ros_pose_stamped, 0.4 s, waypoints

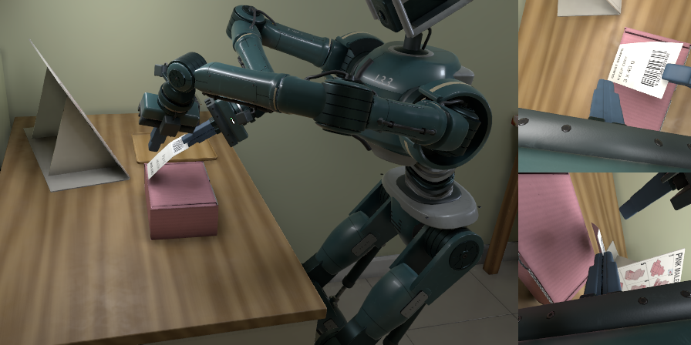R 531 -14 970, 86 -4 -51, 51 -3 86, 0. L 610 31 983, 25 -42 -87, -97 -7 -25, 0. Base. Camera 728 1129 1464, -27 -86 -44, -96 27 7
right_pose: {position: {x: 0.5313, y: -0.0136, z: 0.9699}, orientation: {x: 0.628, y: 0.599, z: 0.344, w: 0.358}}
right_gripper: {position: 0.0002}
left_pose: {position: {x: 0.6104, y: 0.0311, z: 0.9830}, orientation: {x: 0.689, y: -0.678, z: 0.247, w: 0.064}}
left_gripper: {position: 0.0000}
base: {forward: 0.0000, left: 0.0000, turn_left: 0.000}

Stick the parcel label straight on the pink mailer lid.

right_pose: {position: {x: 0.5144, y: -0.0095, z: 0.9425}, orientation: {x: 0.618, y: 0.607, z: 0.349, w: 0.357}}
right_gripper: {position: 0.0000}
left_pose: {position: {x: 0.6034, y: -0.0050, z: 0.9436}, orientation: {x: 0.693, y: -0.701, z: 0.165, w: -0.027}}
base: {forward: -0.0001, left: 0.0001, turn_left: 0.000}
